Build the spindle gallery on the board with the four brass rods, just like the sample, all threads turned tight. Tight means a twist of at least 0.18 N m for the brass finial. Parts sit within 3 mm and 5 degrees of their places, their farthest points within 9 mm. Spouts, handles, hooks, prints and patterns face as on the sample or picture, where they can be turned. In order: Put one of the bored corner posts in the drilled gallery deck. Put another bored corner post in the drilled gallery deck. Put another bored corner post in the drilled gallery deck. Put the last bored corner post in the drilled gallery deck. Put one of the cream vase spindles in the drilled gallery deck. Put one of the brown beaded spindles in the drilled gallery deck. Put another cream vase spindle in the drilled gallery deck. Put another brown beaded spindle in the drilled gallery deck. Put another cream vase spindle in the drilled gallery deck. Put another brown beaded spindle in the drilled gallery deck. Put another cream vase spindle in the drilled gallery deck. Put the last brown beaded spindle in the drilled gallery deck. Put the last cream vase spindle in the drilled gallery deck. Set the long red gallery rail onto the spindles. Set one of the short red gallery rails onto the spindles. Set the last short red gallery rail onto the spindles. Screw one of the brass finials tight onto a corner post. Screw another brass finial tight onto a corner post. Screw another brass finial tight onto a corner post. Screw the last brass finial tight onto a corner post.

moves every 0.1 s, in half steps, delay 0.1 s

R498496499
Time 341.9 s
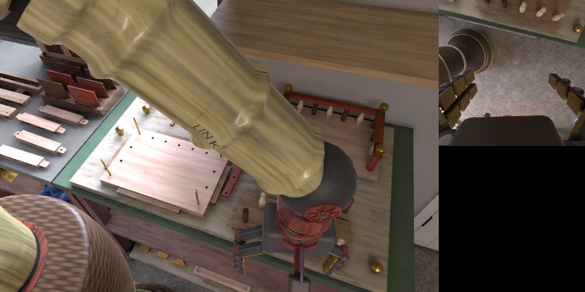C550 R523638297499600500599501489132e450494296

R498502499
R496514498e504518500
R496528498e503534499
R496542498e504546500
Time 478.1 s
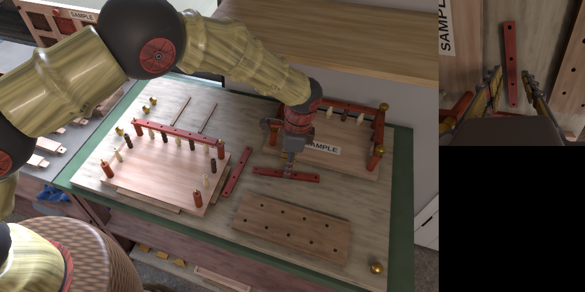C550 R543688384499600500479500402038e473552341

hold
hold
R498496499500498500500
R498504499
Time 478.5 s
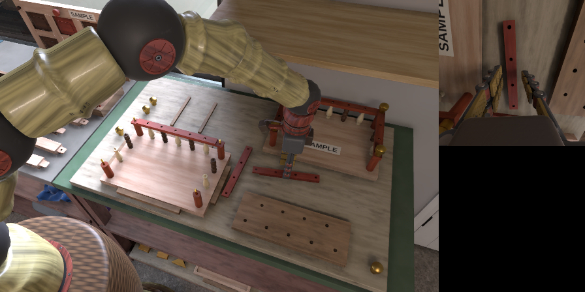C550 R543688384500600500479500402038e473553342

R496516498
R496524498500500500472
R498520499
R499514497
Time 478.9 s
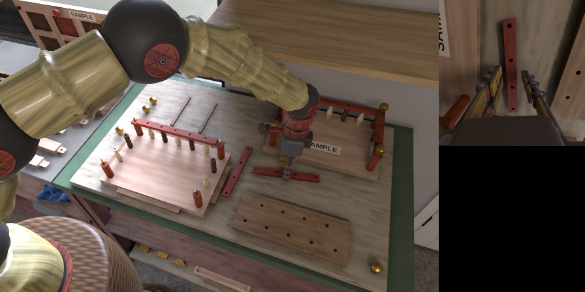C550 R543692384500600500480500402038e474555342

hold
hold
R496494498
hold
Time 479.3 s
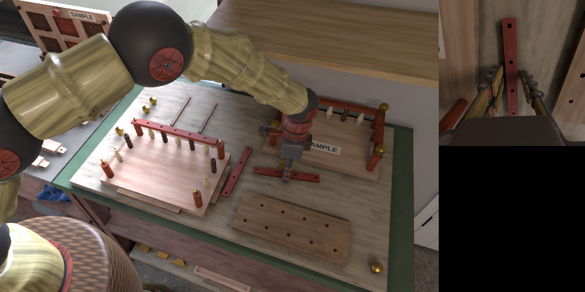C550 R543694384500600500480500402030e475556343

hold
hold
R498492499
R496480498501502498500
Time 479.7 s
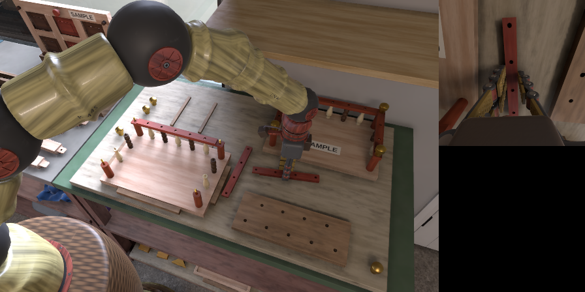C550 R543694384500600500480500402021e475556343

R493464497501506498500
R483456495500514500500
R472456495499524502500
R463464496499532502500
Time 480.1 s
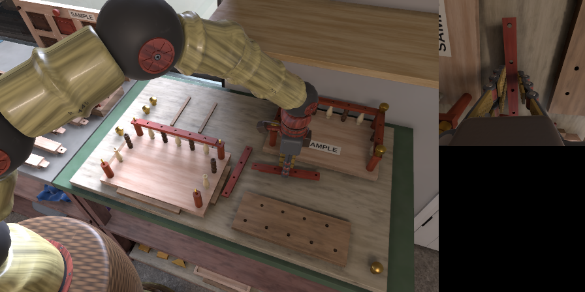C550 R542688383501600500475500403021e472551341

R459474494500536500500
R459480494500538500500
R460480492500538500500
R460480492499538502500
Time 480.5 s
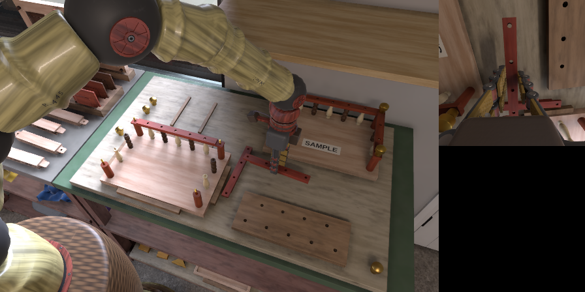C550 R534683383501600500451500413021e466544340

R457480493499538502500
R459480494500538500500
R457480493502536501500
R457480493502536501500
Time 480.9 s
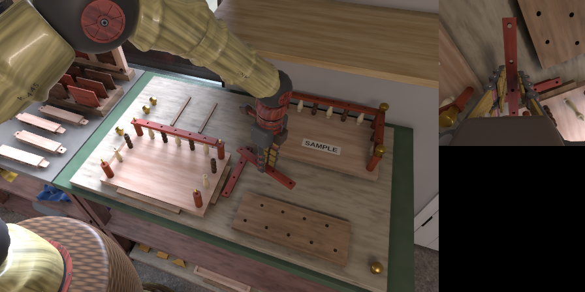C550 R525679382501600500428500430021e460539339

R459480494500538500500
R459482494499538502500
R457482493499538502500
R457480493500538500500
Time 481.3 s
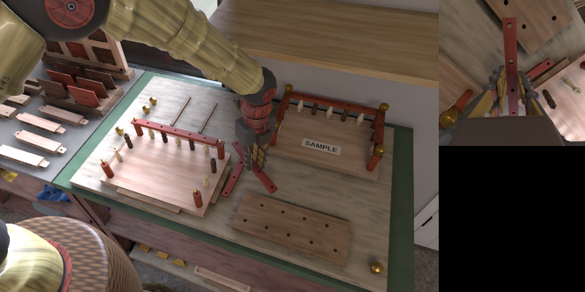C550 R516676380500600500412500453021e454534337

R459478494500536500500
R458480491499536502500
R457482493501538503500
R459482494502538501500
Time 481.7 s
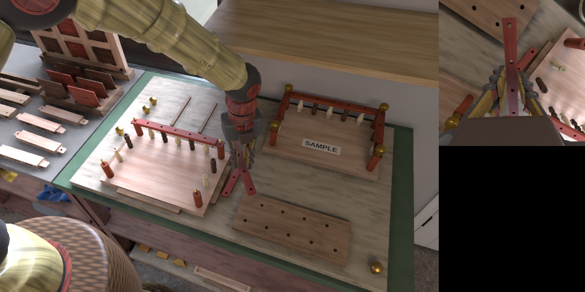C550 R508672379500600500402500480021e448529335

R459480494500538500500
R459480494500536500500
R459480494500536500500
R460482492499536502500
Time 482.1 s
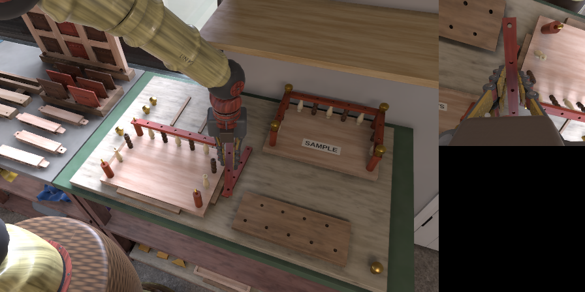C550 R500669378500600500400500505021e442524332

R462482493499534502500
R470486494500528500500
R478490495500518500500
R487492499500510500500
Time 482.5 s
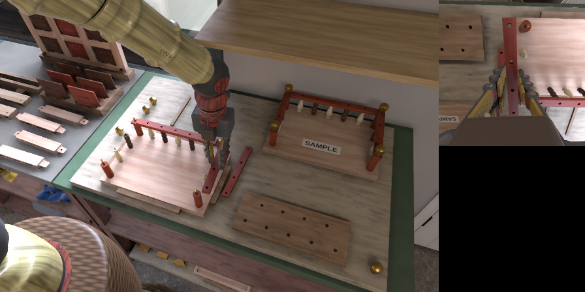C550 R492666377500600500405500530021e436521330

R494494500
hold
hold
R489498500
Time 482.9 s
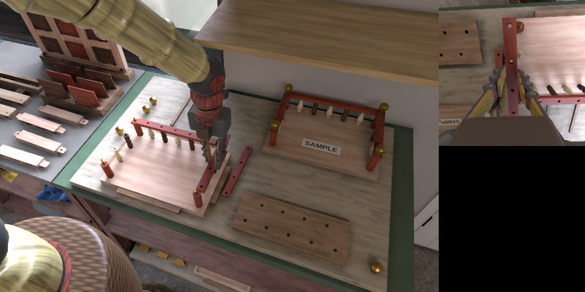C550 R490666377500600500407500537021e435520330

R479500504
R474502506499500502500
R477502508
R487504505
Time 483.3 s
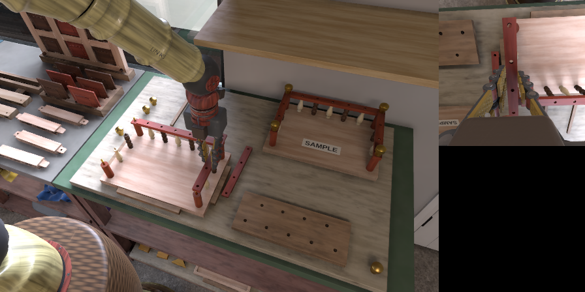C550 R487666378500600499407500537021e434520330

R494508500
R497512497
R499514497
R499518497
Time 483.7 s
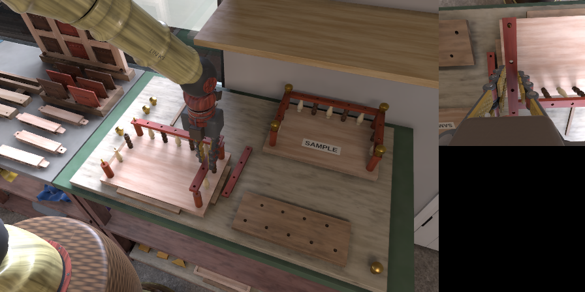C550 R485669379499600499407499536021e435521332

R499524497501502498500
R497528497
R495528496
R493518495
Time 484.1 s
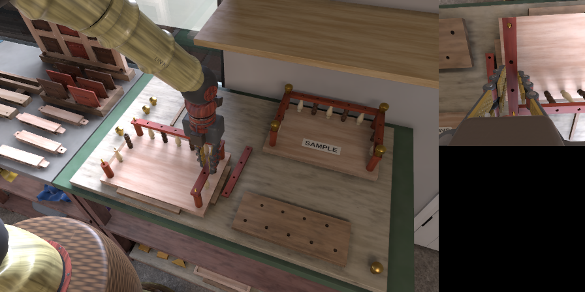C550 R486674379500600499407500537021e437524334

hold
hold
R495508496499500502517
R496500498
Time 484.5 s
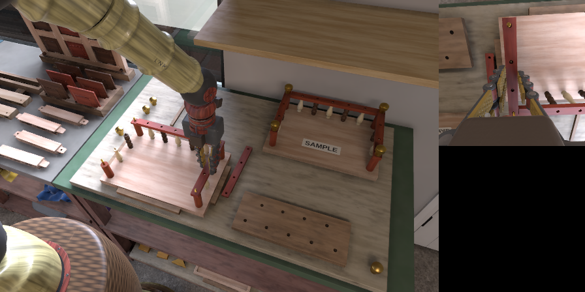C550 R486674379500600499407500537021e437524334

R496498498
hold
R497494497
hold
